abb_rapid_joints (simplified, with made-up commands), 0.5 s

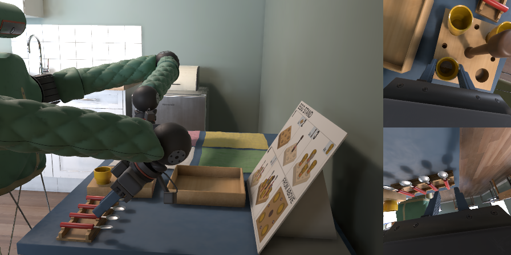R joints 111 55 -119 102 -53 113 39, 636 -376 75, -70 -8 -71, 11 -99 0, 34. L joints 106 39 -104 127 91 -55 13, 603 -18 58, 11 -40 -91, -97 -26 0, 49. Torso joints 461. Base. Camera 976 -1058 419, -20 95 -22, 98 21 2
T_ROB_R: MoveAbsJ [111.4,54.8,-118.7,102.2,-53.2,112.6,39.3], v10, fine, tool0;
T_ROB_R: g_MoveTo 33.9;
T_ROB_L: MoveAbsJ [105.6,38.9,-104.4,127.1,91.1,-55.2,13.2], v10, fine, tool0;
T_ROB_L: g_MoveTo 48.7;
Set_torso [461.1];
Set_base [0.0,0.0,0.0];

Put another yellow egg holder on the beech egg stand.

T_ROB_L: MoveAbsJ [105.6,38.8,-104.4,127.0,91.0,-55.2,13.2], v10, fine, tool0;
T_ROB_L: g_MoveTo 63.7;
Set_base [0.0,0.2,0.0];
